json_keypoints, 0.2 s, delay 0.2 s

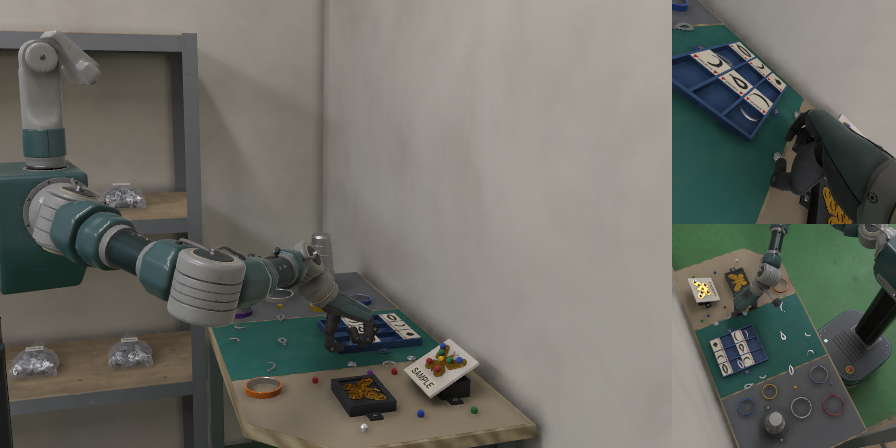R 552 -283 27, 5 -2 -100, 99 -14 5, 17, tips 17 25 106, 17 69 108, 7 44 74, -10 41 66, -22 39 59. Base. Camera -127 -1411 573, 48 85 -22, 87 -49 1
{"arm": {"points": [546.4, -280.7, 146.9, 534.2, -280.3, 26.1, 570.6, -285.3, 28.0], "thumb": [17.0, 24.6, 106.1], "index": [16.9, 69.1, 107.8], "middle": [6.6, 43.6, 73.7], "ring": [-9.7, 40.6, 65.6], "little": [-21.8, 39.2, 59.3]}, "base": [0.0, 0.0, 0.000]}

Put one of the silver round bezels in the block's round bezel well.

{"arm": {"points": [547.2, -288.2, 134.2, 529.4, -285.4, 14.1, 565.5, -291.4, 14.2], "thumb": [16.9, 24.4, 106.1], "index": [16.9, 69.2, 107.8], "middle": [6.6, 43.7, 73.7], "ring": [-9.7, 40.6, 66.2], "little": [-21.4, 39.0, 58.6]}}
